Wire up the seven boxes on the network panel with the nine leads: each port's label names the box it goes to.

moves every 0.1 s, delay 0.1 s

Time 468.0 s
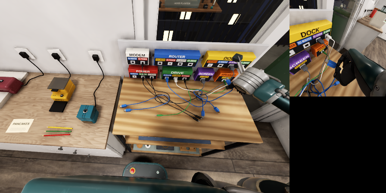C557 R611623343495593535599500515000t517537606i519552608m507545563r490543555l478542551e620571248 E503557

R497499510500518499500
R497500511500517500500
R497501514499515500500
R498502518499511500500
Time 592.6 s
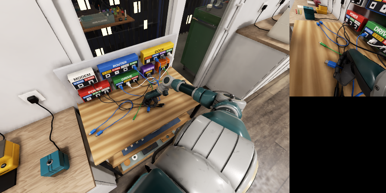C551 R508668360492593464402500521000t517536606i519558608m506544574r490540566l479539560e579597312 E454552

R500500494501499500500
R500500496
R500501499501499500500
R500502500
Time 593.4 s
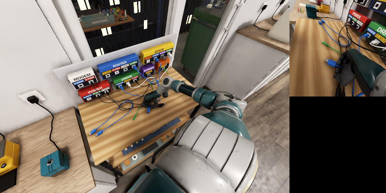C551 R508670360493594466402500519000t518535606i519558608m506544574r490540566l479539560e579598312 E454552

hold
hold
hold
Rt500501500
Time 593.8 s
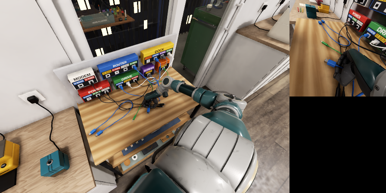C551 R508669360493594465402500519000t517536607i519558608m506544574r490540566l479539560e579598312 E454552

hold
R500500498
R499499497
R499499496t500499500
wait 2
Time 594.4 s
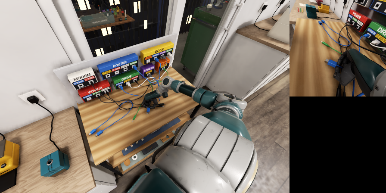C551 R508669359493594465402500519000t517536606i519558608m506544574r490540566l479539560e580598311 E454552

hold
Rt500504500i500495500
hold
Rt500504500i500495500
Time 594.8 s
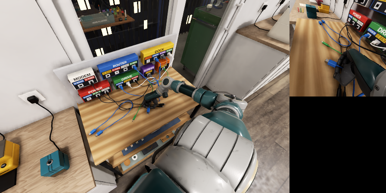C551 R508669359493594465402500519000t517537607i519556609m506544574r490540566l479539560e580597311 E454552

R500500499t501504498i501495497m500500499l500500499
Rt501510494i502489493m500500497r500500497l500500497
R500501498t502515490i503485489
Rt502514491i502486490m500500497r500500497l501500497
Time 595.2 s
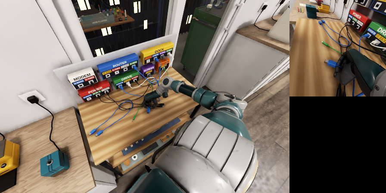C551 R508670359493594465402500519000t518539606i520554608m506544572r490540564l479539558e580598311 E454552

R500501498t501509495i500490494m500500497r500500497l501501497
R500501499t501505498i500493497m500500497r500500497
R500501499m500500497r500500497l500501498
Rt501507497i497492495m501500497r500500497l500500498
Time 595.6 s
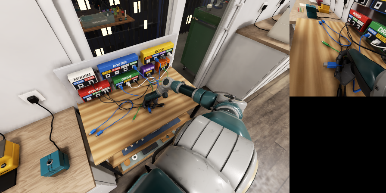C551 R507670359493594465402500519000t517539605i521554608m506544568r490540561l479540555e579598312 E454552

Rt502509496i502490494m501500497l500500498
Rt502511495i502489494m500500497r500501498l500501498
R501502499t503512494i503488493
Rt503513493i503487492m500501498l500501499
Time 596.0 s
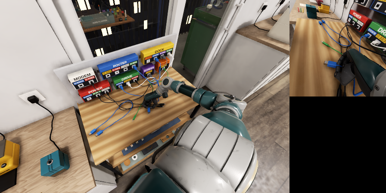C551 R508670359493594466402500519000t517539605i519554607m507544565r490540558l479541552e580598312 E454552

Rt503514492i503486491r499501499
Rm500501499
R501498499r500501499
R500489498499501500500
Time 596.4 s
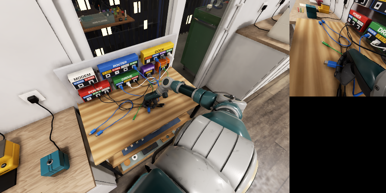C551 R508670359493594466402500519000t517540604i519553607m507545563r490541557l478542551e580598312 E454552

R499479498499504500500t503513493i503487492r500502499
R498475498500510500500t502508496i502491495l500500499
R497476498500515501500t501505498i501494497
R497479497500517502500
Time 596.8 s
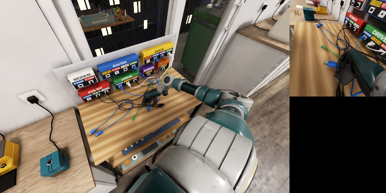C551 R507662359489593466404500529000t517539605i519553607m506545563r490543556l478542551e586591310 E454552

R497482497500519502500
R497484497500519501500
R497486498501519500500
R496486498501519501500
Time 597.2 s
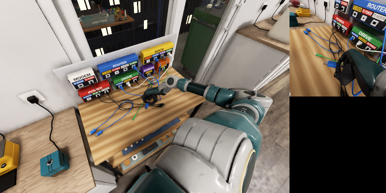C551 R505654358478593471416497554000t517539605i519554608m506545563r490543556l478542550e592584305 E454552

R495486497500519501500
R494486497500519501500
R493486497501519501500
R492486496501519501500
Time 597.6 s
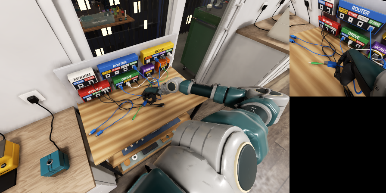C551 R503649358470593478432496573000t517539605i519554608m506545563r490543556l478542550e595580303 E454552

R492486496501520501500
R491487498501520501500t502507497
R490488498501519501500t501506497
R490489498501519501500
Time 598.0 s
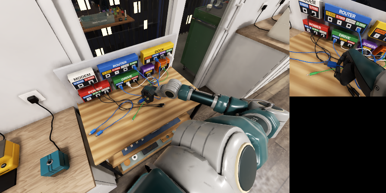C551 R498642358463592491459493591000t517539605i519554608m506545563r490543556l478542550e594594292 E454552

R490489498501519500500
R489489499501519500500
R488489499502519500500t502506498
R487490499502519500500
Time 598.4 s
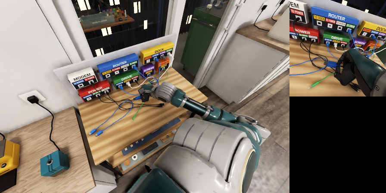C551 R494637358461592503487491599000t517539605i519554608m506545563r490543556l478542550e585609288 E454552

R487490499502519500500
R487491499502519500500
R487491500501519500500
R486492500501518500500
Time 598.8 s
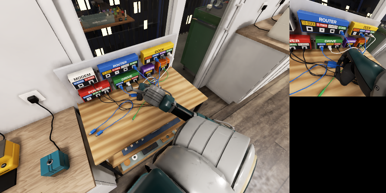C551 R490634358463592515513489599000t517539605i519554608m506545563r490543556l478542550e575618289 E454552

R485492500502518499500
R485493501502519499500
R485494501501519499500
R485494501501519499500t502507497i502493496
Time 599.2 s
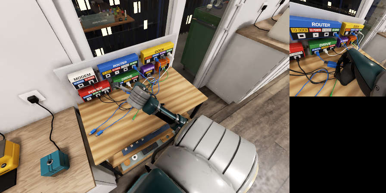C551 R484630360469591527540486591000t517539605i519554608m506545563r490543556l478542550e557627293 E454552

R485494502502519499500
R485495503502519499500i501493496e455507504
R485496503501519499500t501506497e449508495
R484496503501518499500e446508489
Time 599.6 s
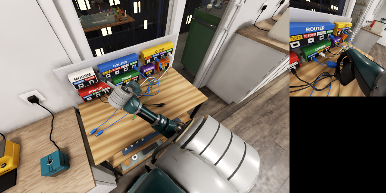C551 R477628362481591538567484573000t517539605i520554608m506545563r490543556l478542550e531632295 E454552

R484497503502518499500e451502494
R485498504502519498500e453498496
R485498506501519498500e450495492
R485498506501519499500e449493489
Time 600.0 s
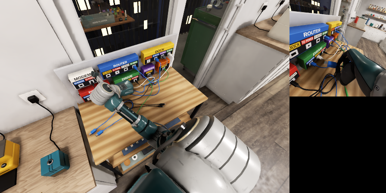C551 R471627365494590543584481551000t517539605i519554608m506545563r490543556l478542550e509632292 E454552

R484499507502516499500e455489493
R481499509501512499500e465487501
R481500511501507499500e473486508
R484500512
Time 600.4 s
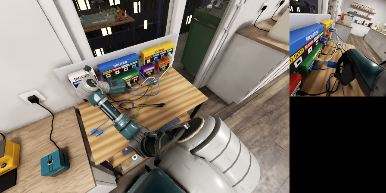C551 R464626369505590544593480531000t517539605i519554608m506545563r490543556l478542550e494627292 E454552

R488500510500501500500
R492500506
R496500503
R498499501
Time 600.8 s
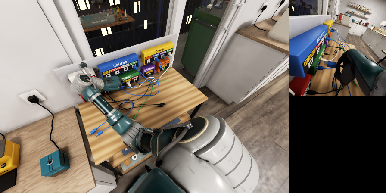C551 R460627373506590544593479530000t517539605i519554608m506545563r490543556l478542550e490624294 E454552

hold
R500499499
hold
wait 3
R495498502503500496500
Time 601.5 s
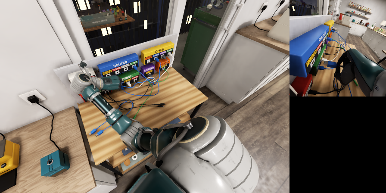C551 R460627374506590544593479530000t517539605i519554608m506545563r490543556l478542550e490624295 E454552

R490497506505501492500
R489496507506501490500
R491497505506501490500
R493497504504501493500
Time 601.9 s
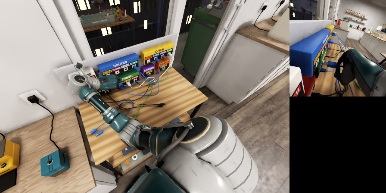C551 R456626377517585550590466527000t517539605i519554608m506545563r490543556l478542550e487621298 E454552

R495498502
R497498501
hold
hold
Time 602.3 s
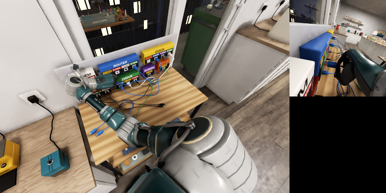C551 R455625379521583551589462526000t517539605i519554608m506545563r490543556l478542550e486619299 E454552

hold
R500500499
R500501500500500501500
R500501501499500502500
R499500501
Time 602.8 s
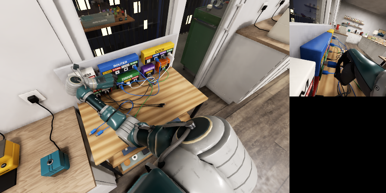C551 R455626379520584551589463526000t517539605i519554608m506545563r490543556l478542550e486619299 E454552

R499499501
R499498500
R499498500
R499499500
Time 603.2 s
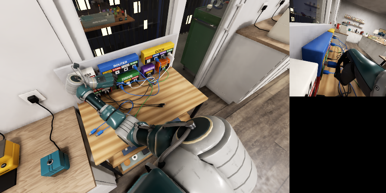C551 R454626380519584551590464526000t517539605i519554608m506545563r490543556l478542550e485619299 E454552

R499499501
R498499501
hold
R499499500t502508497i501492495
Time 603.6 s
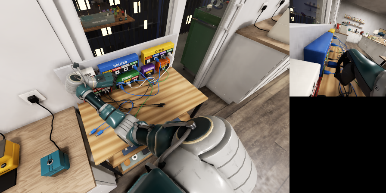C551 R454626381519584551590464526000t516539605i519554608m506545563r490543556l478542550e484618300 E454552

Rt503509496i502491494
R500499499t503511495i503488493
Rt503512494i503488492
hold
hold
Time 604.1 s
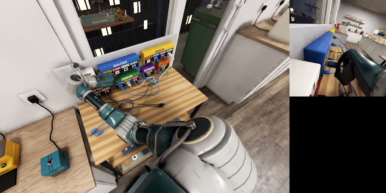C551 R454626381519584551590464526000t516540605i519554608m506545563r490543556l478542550e484618300 E454552

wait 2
R499499499500498499500
R498498499500496499500t503513493i503486491
R498497499500495500500
R498497500500495500500
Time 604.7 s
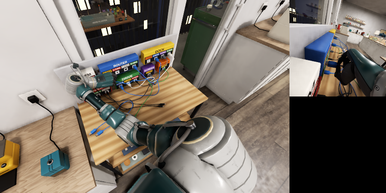C551 R453625381518584551588463529000t516541604i519554608m506545563r490543556l478542550e485619300 E454552

R498498500500496500500t503510494i502489493
Rt503512493i503488492
Ri503487492
hold
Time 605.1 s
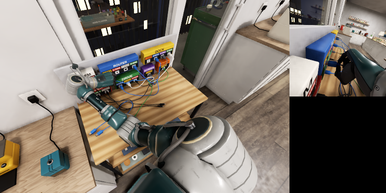C551 R453625381516584552587463533000t516542604i519552607m506545563r490543556l478542550e486620300 E454552

hold
R497500500t503513492
R496502500
R495501502
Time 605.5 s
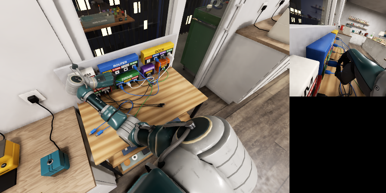C551 R452625381516584552587463533000t516542605i519552607m506545563r490543556l478542550e486620300 E454552

R495500503500499499500i503486491
R496499503
hold
hold
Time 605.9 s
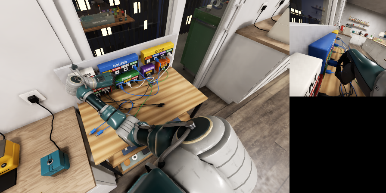C551 R451626382516584552587463533000t516542605i519552607m506545563r490543556l478542550e485619300 E454552

R496498503
R495498504
R494498506
R493498507
R493497508
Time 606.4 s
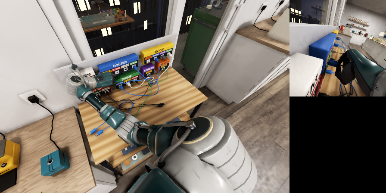C551 R451626383516584552587463533000t516542605i519552607m506545563r490543556l478542550e484618301 E454552

R492497508
R493498508
R493497507
hold
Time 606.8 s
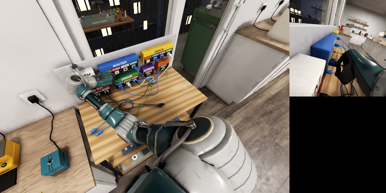C551 R450626384516584552587463533000t516543605i519552607m506545563r490543556l478542550e483618302 E454552

hold
R494497503t504512492
R495497501t503507495i502492494m500500502r500499502l500499501
R497497499t502496501i500503499m500499504r500499503l501498505
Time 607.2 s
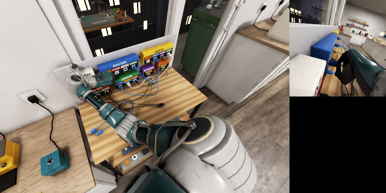C551 R450626384516584552587463533000t516543605i519552607m506545563r490543556l478542550e484618301 E454552

R497496497t502488502i499511500m500499509r500498508l501497506
R498496497t501487503i498512500m500499506r500499505l501499507
Rt501488503i499510500m500500505
Rt500495500m500500505r500500502
